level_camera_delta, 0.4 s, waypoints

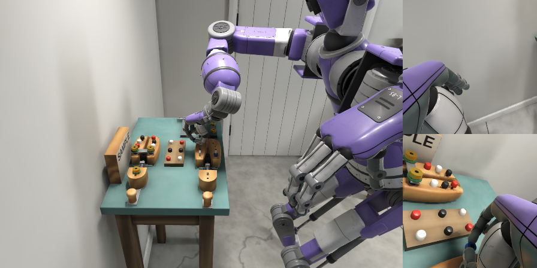R -21 518 794, -4 100 5, -70 -6 71, 2, tips 18 34 106, 19 58 108, 6 44 63, -10 42 57. L 172 241 266, 1 100 0, 99 -1 17, 96, tips 15 12 123, 21 -106 124, 4 -106 125, -13 -107 122. Base. Camera 573, 0 52 85, 100 0 0

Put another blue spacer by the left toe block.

R518490445499501500498t501503498i501495498m500500500r500500500 L500500500500500500500 B500500500
